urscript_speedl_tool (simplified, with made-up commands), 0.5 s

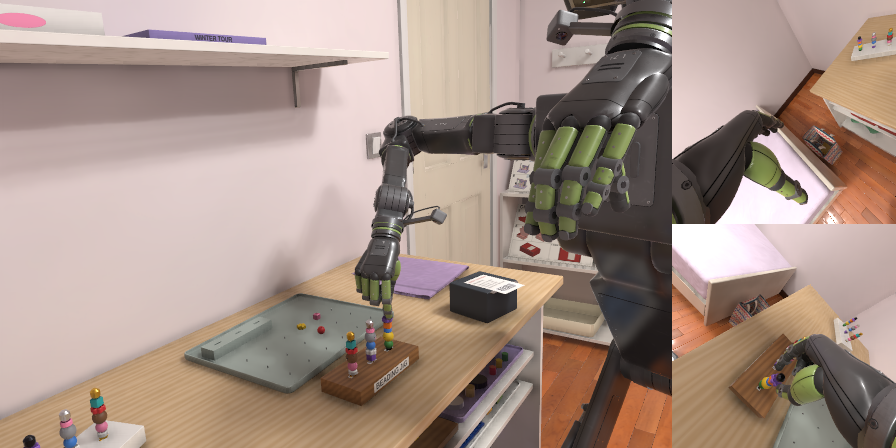R 73 397 964, 0 100 0, -40 0 -92, 7, tips 8 32 125, 24 63 125, 6 45 75, -10 41 67, -21 39 60. L 213 107 459, 0 100 0, 85 0 53, 96, tips 15 12 123, 21 -106 124, 4 -106 125, -13 -107 122, -28 -104 102. Base. Camera 511, -2 22 97, 100 7 0

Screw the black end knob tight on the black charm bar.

right: speedl(in_tool([0.000, 0.000, 0.000, 0.00, 0.00, 0.00]), a=5)
right: rq_move(255)
right: set_thumb([0.020, 0.016, -0.002])
right: set_index([-0.009, -0.021, -0.004])
right: set_middle([0.000, 0.000, 0.000])
right: set_ring([0.000, 0.000, 0.000])
right: set_little([0.000, 0.000, 0.000])
left: speedl(in_tool([0.000, 0.000, 0.000, 0.00, 0.00, 0.00]), a=5)
left: rq_move(0)
left: set_thumb([0.000, 0.000, 0.000])
left: set_index([0.000, 0.000, 0.000])
left: set_middle([0.000, 0.000, 0.000])
left: set_ring([0.000, 0.000, 0.000])
left: set_little([0.000, 0.000, 0.000])
set_base([0.000, 0.000, 0.000])
